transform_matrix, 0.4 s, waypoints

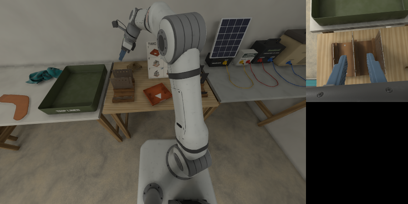R 605 346 309, -3 57 -82, 100 7 1, 34. Base. Camera -4 150 668, 58 0 -81, 0 -100 0
matrix: -0.063 0.998 -0.027 0.605 0.820 0.067 0.568 0.346 0.568 0.014 -0.823 0.309; gripper: 0.034
base: 0.000 0.000 0.000

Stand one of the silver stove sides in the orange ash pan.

matrix: -0.070 0.997 -0.031 0.594 0.820 0.075 0.568 0.355 0.568 0.014 -0.823 0.188
